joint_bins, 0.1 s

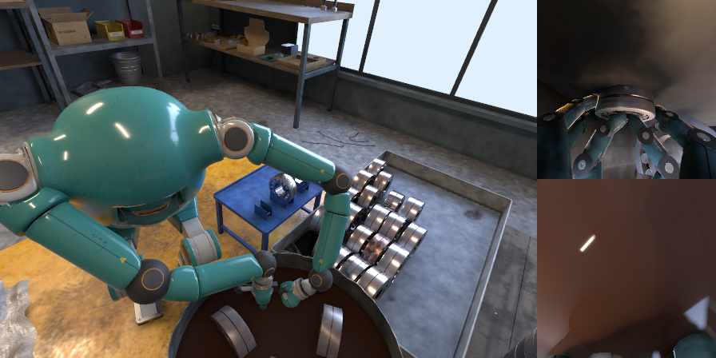R joints 101 -10 -87 52 54 -73 -66, 359 229 222, 0 1 -100, -93 37 0, 1, tips 0 -9 144, 12 10 146, -12 9 146. L joints 72 74 -81 88 -47 43 -34, 361 238 209, -31 -63 -71, 90 -44 -1, 72, tips 0 44 145, 12 -44 146, -12 -46 147. Torso joints 72. Base. Camera 773 -31 1114, -68 42 -60, 50 87 5

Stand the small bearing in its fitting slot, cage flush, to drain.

131 128 123 129 133 131 84 132 128 128 128 128 128 128 128 129 128 128 128 128 127 128 128 128 116 128 128 128 128 128 128 128 128 128 129 128 128 128
